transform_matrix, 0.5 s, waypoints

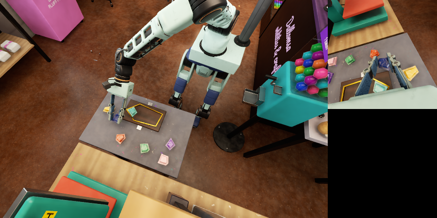R 594 -286 83, 69 5 -72, 7 -100 0, 33. Base. Camera 757 26 745, -41 -17 -90, -42 91 2
matrix: 0.719 0.069 0.692 0.594 0.051 -0.998 0.047 -0.286 0.693 0.001 -0.721 0.083; gripper: 0.033
base: 0.000 0.000 0.000

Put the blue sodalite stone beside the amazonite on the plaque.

matrix: 0.531 0.675 0.512 0.566 0.479 -0.737 0.476 -0.256 0.699 -0.007 -0.715 0.083; gripper: 0.028
base: -0.001 0.000 0.000
